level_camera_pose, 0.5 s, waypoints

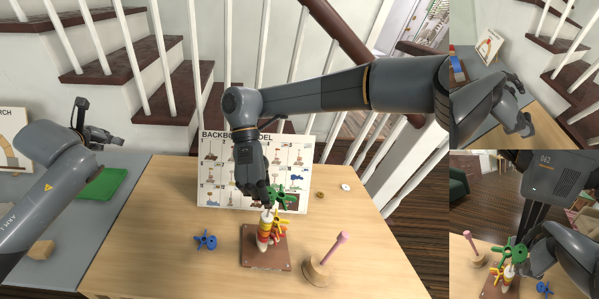R 97 375 289, 37 93 -4, -24 6 -97, 24, tips 16 18 123, 26 72 125, 6 45 63, -14 43 57. L -326 338 465, 43 64 64, 88 -11 -47, 26, tips 17 -17 108, 27 -76 110, 6 -44 75, -13 -41 66. Base. Head 3 39. Camera 1422, 0 63 77, 100 0 0
R524594322537593496476506403024t500500500i500500500m500500500r500500500 L419584366543564564588489453026t500500500i500500500m500500500r500500500 B500500500 E500500

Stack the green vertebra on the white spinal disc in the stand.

R527596325539592496476506403009t503516497i499484496 L419584366543564564588489453027
